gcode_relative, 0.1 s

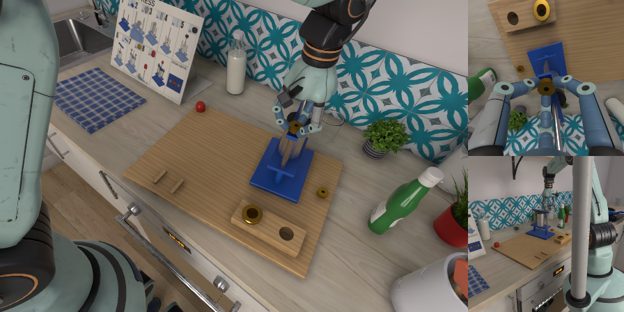R 471 -188 240, 0 0 -100, 55 83 0, 24, tips 0 -19 146, 17 11 147, -17 10 146. Base. Camera 72 -299 590, 54 36 -77, 60 -80 5

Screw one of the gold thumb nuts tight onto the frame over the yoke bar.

G91 G1 X0.0 Y0.0 Z0.0 A0.2 B-0.2 C-5.2 S9.4
